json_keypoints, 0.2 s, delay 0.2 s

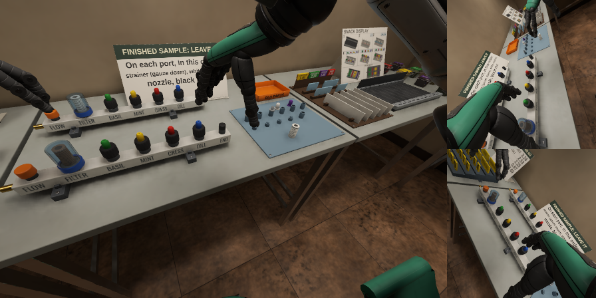R 404 -126 247, 0 -1 -100, 82 57 0, 96, tips 15 -12 123, 21 106 124, 4 106 125, -13 107 122, -28 104 102. L 449 212 250, 0 -1 -100, -53 85 -1, 96, tips 15 12 123, 21 -106 124, 4 -106 125, -13 -107 122, -28 -104 102. Base. Head -19 35. Camera 146 -26 408, 67 -27 -69, -32 -95 5
{"right": {"points": [403.8, -125.4, 366.9, 356.0, -159.3, 247.2, 451.1, -92.9, 246.7], "thumb": [15.0, -12.1, 123.1], "index": [21.1, 105.7, 124.2], "middle": [4.0, 106.4, 125.3], "ring": [-12.5, 106.7, 121.6], "little": [-28.2, 104.4, 102.2]}, "left": {"points": [448.9, 213.1, 370.2, 417.5, 261.1, 249.9, 479.5, 163.0, 250.6], "thumb": [15.0, 12.0, 123.1], "index": [21.1, -105.7, 124.2], "middle": [4.0, -106.2, 125.3], "ring": [-12.6, -106.9, 121.5], "little": [-28.1, -104.4, 102.2]}, "base": [0.0, 0.0, 0.000], "head": [-0.331, 0.619]}

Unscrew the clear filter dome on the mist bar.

{"right": {"points": [407.0, -127.4, 365.6, 358.7, -161.0, 246.0, 453.8, -94.6, 245.3], "thumb": [14.9, -12.0, 123.1], "index": [21.1, 105.6, 124.3], "ring": [-12.6, 106.7, 121.6], "little": [-28.2, 104.3, 102.2]}, "left": {"points": [452.0, 211.1, 369.4, 420.2, 259.3, 249.2, 482.2, 161.2, 249.5]}, "base": [67.0, -65.8, 0.158]}
